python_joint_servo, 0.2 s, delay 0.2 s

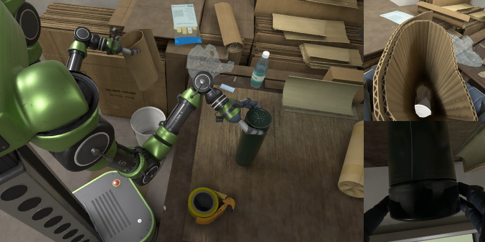R joints -13 15 107 -74 -104 -46, 628 -299 1013, 71 -55 -44, 62 79 1, 84, tips 0 -50 145, 12 51 147, -12 50 147. L joints 46 -6 115 68 -92 38, 516 407 914, 88 8 -47, 9 -100 -1, 67, tips 0 42 145, 12 -42 147, -12 -41 146. Torso joints 580. Camera 78 -581 1781, 35 46 -82, 81 -59 2
right.servo_j([-0.227, 0.253, 1.865, -1.296, -1.808, -0.798])
right.gripper.move(0.084)
right.move_thumb(0.000, -0.050, 0.145)
right.move_index(0.012, 0.051, 0.147)
right.move_middle(-0.012, 0.050, 0.147)
left.servo_j([0.803, -0.112, 2.010, 1.191, -1.600, 0.659])
left.gripper.move(0.067)
left.move_thumb(0.000, 0.042, 0.145)
left.move_index(0.012, -0.042, 0.147)
left.move_middle(-0.012, -0.041, 0.146)
torso.move(0.580)

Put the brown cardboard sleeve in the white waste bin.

right.servo_j([-0.223, 0.255, 1.863, -1.277, -1.820, -0.808])
right.gripper.move(0.069)
right.move_thumb(0.000, -0.025, 0.143)
right.move_index(0.012, 0.030, 0.146)
right.move_middle(-0.012, 0.030, 0.146)
left.servo_j([0.804, -0.113, 2.010, 1.192, -1.600, 0.658])
left.gripper.move(0.052)
left.move_thumb(0.000, 0.038, 0.145)
left.move_index(0.012, -0.037, 0.146)
left.move_middle(-0.012, -0.037, 0.146)
